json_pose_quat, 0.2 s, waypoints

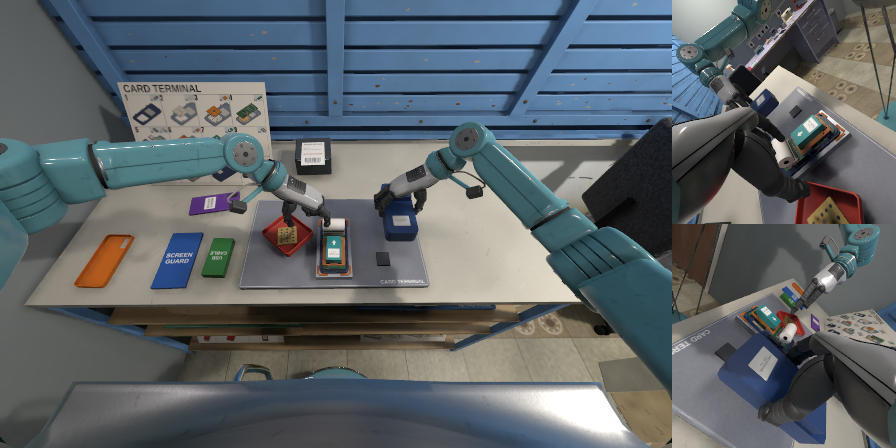R 512 -159 108, 0 1 -100, 0 100 1, 69, tips 15 5 124, 21 89 126, 4 89 125. L 463 66 123, 1 0 -100, 0 100 0, 47, tips 15 -4 125, 15 -89 125, 7 -43 74. Base. Head 0 54. Camera 120 0 598, 58 0 -81, 0 -100 0
{"right": {"position": [0.512, -0.159, 0.108], "rotation": [0.002, -0.002, 1.000, 0.004], "gripper": 0.069, "thumb": [0.015, 0.005, 0.124], "index": [0.021, 0.089, 0.126], "middle": [0.004, 0.089, 0.125]}, "left": {"position": [0.463, 0.066, 0.123], "rotation": [0.004, 0.002, 1.000, -0.002], "gripper": 0.047, "thumb": [0.015, -0.004, 0.125], "index": [0.015, -0.089, 0.125], "middle": [0.007, -0.043, 0.074]}, "base": [0.000, 0.000, 0.000], "head": [0.001, 0.949]}

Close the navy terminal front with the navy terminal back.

{"right": {"position": [0.476, -0.065, 0.127], "rotation": [0.000, -0.006, 1.000, 0.006], "gripper": 0.055, "thumb": [0.016, 0.021, 0.125], "index": [0.020, 0.080, 0.126], "middle": [0.004, 0.082, 0.124]}, "left": {"position": [0.418, 0.146, 0.137], "rotation": [0.002, 0.001, 1.000, -0.008], "index": [0.015, -0.090, 0.125]}, "base": [-0.001, 0.000, 0.000]}
